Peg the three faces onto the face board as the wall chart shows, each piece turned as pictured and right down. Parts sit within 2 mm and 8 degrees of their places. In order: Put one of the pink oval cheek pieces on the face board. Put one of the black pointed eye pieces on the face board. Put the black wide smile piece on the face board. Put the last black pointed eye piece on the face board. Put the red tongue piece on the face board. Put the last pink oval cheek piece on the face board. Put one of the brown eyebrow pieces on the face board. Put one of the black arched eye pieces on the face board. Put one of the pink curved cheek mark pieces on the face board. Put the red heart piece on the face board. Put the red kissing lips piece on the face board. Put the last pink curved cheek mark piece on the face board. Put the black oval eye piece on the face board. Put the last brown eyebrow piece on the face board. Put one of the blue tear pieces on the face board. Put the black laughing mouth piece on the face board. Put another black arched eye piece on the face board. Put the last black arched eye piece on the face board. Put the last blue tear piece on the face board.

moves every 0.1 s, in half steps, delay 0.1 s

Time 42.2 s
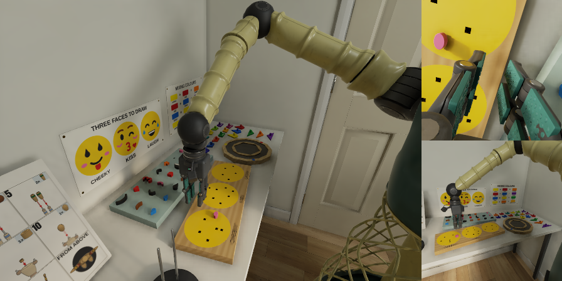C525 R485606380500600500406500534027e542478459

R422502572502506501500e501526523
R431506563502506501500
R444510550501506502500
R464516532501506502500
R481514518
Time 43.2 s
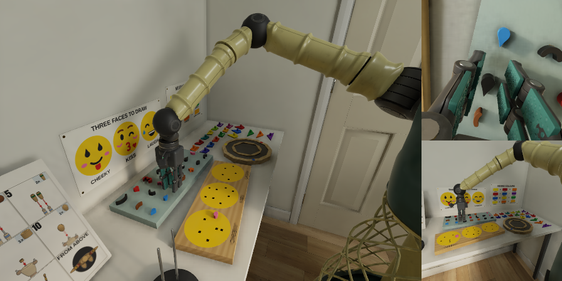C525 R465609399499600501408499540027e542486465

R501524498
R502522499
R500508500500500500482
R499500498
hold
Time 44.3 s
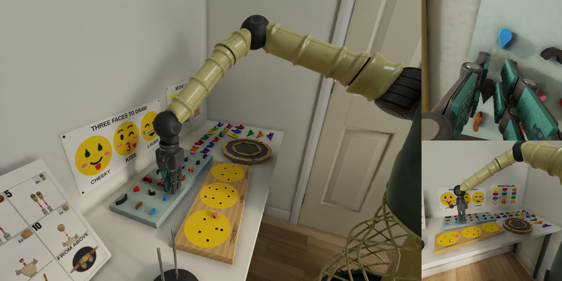C525 R465611398499600501408499540017e541487465

R532472455502440499500e501492498
R545478430502420499500e497494490
R558486409500410500500e489496478
R567494396499408498500e482498468
R570500393500408500500e478500461
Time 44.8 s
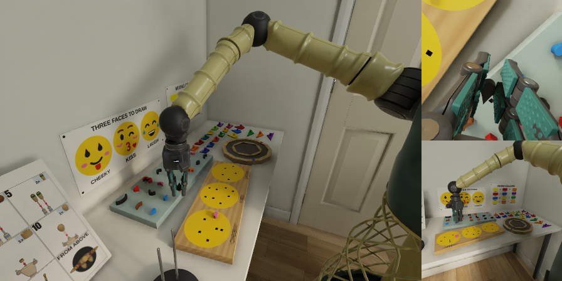C525 R476604381499600501403499474017e540484461

R568502395500410500500e476502457
R561504406499410498500e477506459
R551506422499412498500e479512465
R534512446500428500500e482516476
R523518466500448500500
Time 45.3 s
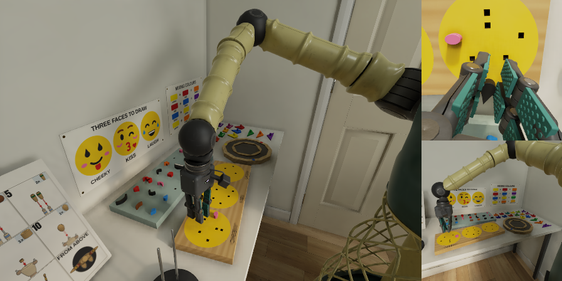C525 R491605358499600501448500414017e535485451

R511520482498472499500
R506522492
R501516498
hold
R500498500
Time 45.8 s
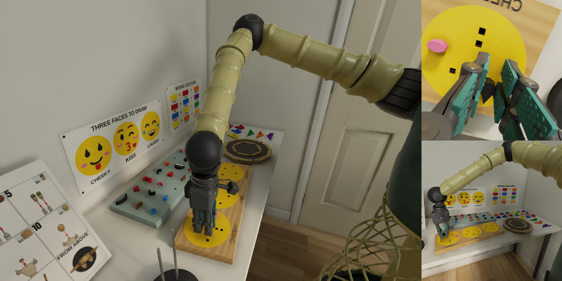C525 R494610353500600500471500404017e532489448

hold
hold
hold
R500500500
R501502502502500501500
R501506502
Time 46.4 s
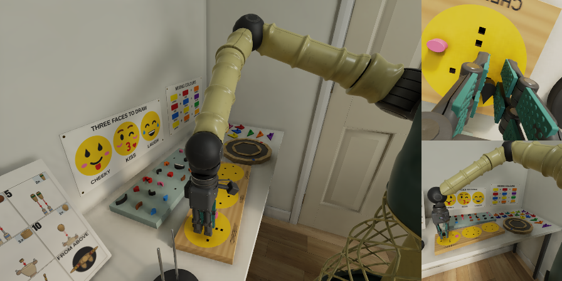C525 R494610353500600500471500404017e532488448

R500506500
R500506500
R500508500
R500510500
R500510500
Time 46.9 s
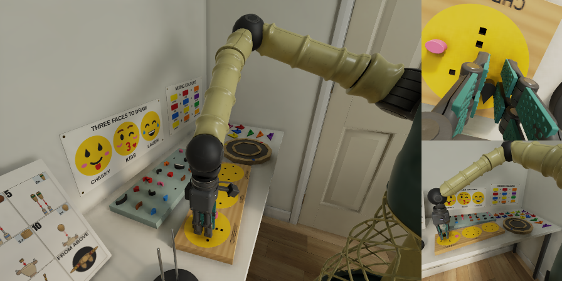C525 R494612353499600501471500404017e532489447

R500508500
R500506500
R500504500
hold
hold
R500502500500498500510
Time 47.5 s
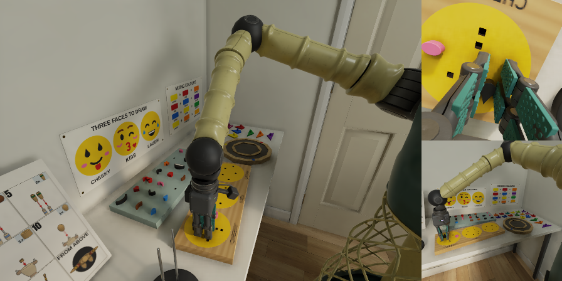C525 R494613353499600501471500404017e531490447

R500502500500498500506
R500500500500500500500
hold
R502492499
R502478499e505496509
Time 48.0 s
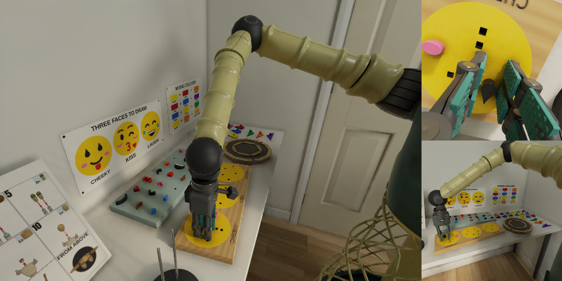C525 R494613353499600501471500404023e531489447

R492470502500508500500
R480472508500524500500
R457478517500540500503
R432484531500554500500
R412488541500562500500e500508506
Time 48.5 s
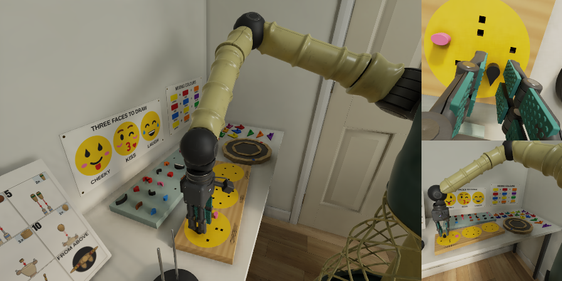C525 R488607356499600501451500413026e533487449

R401494547500564500500e494518502
R396500549500562500500e493516496
R393500547500562500500e490516488
R393498547501564502500e487518483
R396500549501564502500e485520479
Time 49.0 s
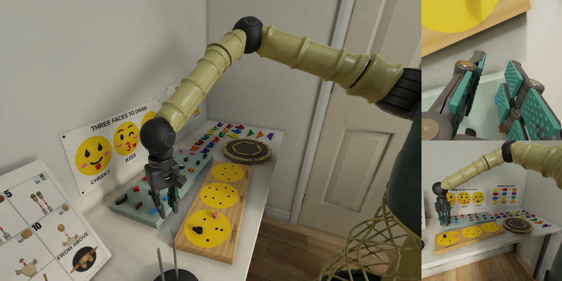C525 R460606369501600501411501455026e531492447

R394500549501564502500e484522474
R393500547501562502500e479528467
R401502545501562502500e479530465
R414508539501564502500e478532461
R434514531501556502500e481530466
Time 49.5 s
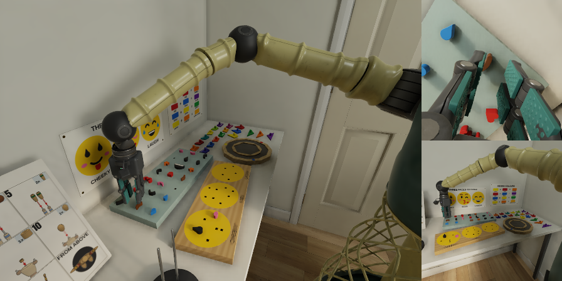C525 R433606382501600500401501513026e525500439

R457516517502542501500e485526473
R478512509502528501500e493514483
R492506502
hold
R499498498501500502500
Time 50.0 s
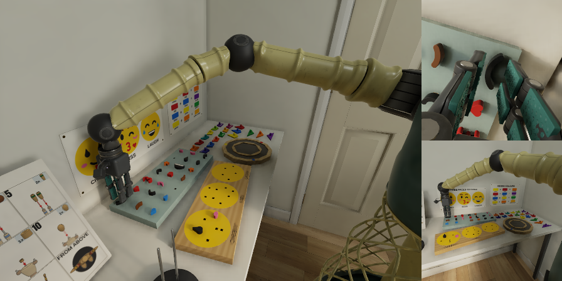C525 R425609386501600501409501541026e523504435

hold
hold
R502512499
R500524500
R500522500
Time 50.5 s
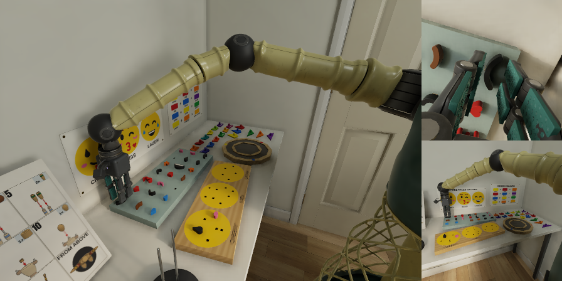C525 R425611386501600501409500541026e523505434

R500510500500500500482
hold
hold
R499500498
R499498498
R502486499
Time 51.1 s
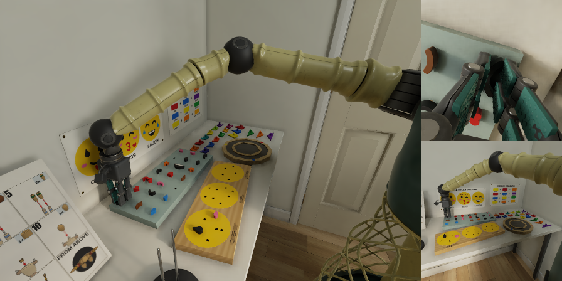C525 R424613386501600501409500541015e523506434

R504474499
R511466496
R524464490500498500500
R552468480500496500500e519458528
R580474469500496500500e526448536
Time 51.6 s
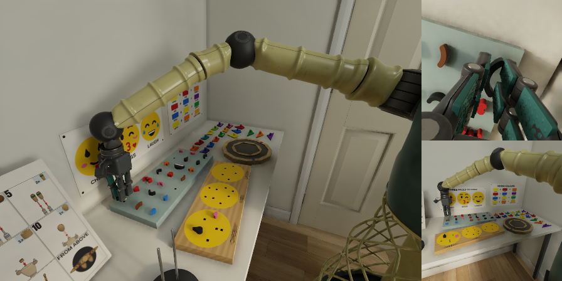C525 R427607385500600501408500540015e524500436

R603484460500496500500e528444535
R616492456499496498500e528444529
R622498454499494498500e528448523
R622498454e526452517
R622500454499496498500e522456510
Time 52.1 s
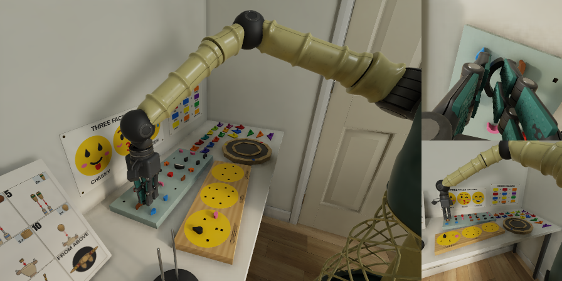C525 R454604375499600501407499536015e532485444

R622500454499494496500e520458502
R624502454e518460497
R620502455501496498500e514464490
R607504461501494498500e510470484
R590508466499494498500e505478484
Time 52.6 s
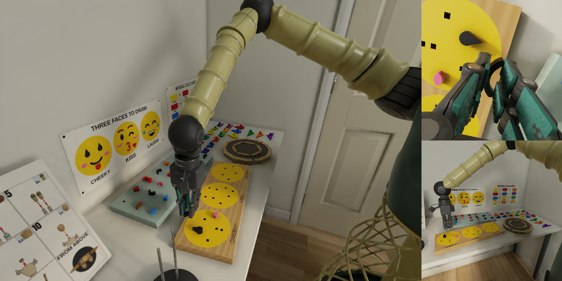C525 R489604362499600501405499532015e538472443

R563514474e500490485
R540518486499498498500e496500487
R520524492e493508490
R510524497e491510490
R504516499e494506495
